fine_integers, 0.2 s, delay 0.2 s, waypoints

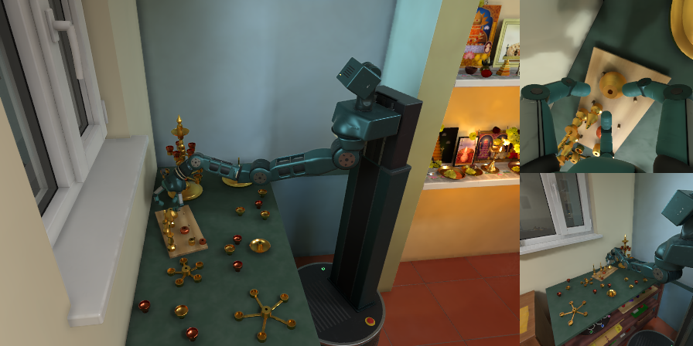R 697 -344 66, 25 -4 -97, -94 24 -26, 51, tips 0 -34 139, 29 17 139, -29 17 139. Base. Camera 980 967 1019, -41 -75 -51, -89 46 3
69689,-34402,6596,-18084,23346,-2835,5136,0,-3406,13891,2939,1697,13863,-2941,1698,13863,0,0,0

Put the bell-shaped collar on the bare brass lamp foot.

69695,-34422,4080,-18157,23440,-2704,5173,0,-3436,13917,2988,1667,13873,-2989,1668,13873,-1,0,4
